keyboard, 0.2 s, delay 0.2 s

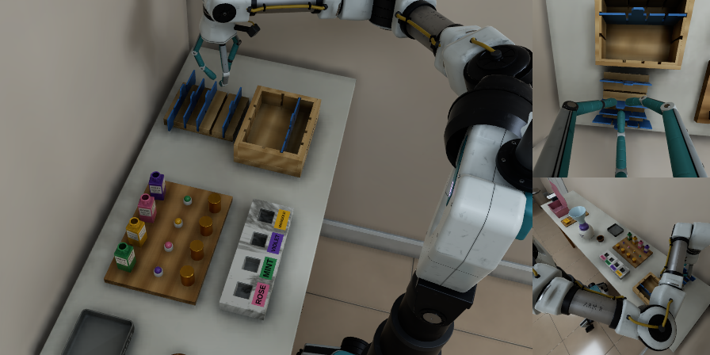R -62 1060 1128, 1 100 8, -67 7 -74, 19, tips 0 -16 199, 14 8 199, -14 8 199. Base. Camera 1202, 4 79 61, 100 -5 0

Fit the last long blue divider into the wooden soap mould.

> a23 f5 w10 i4 e15 j2 x1
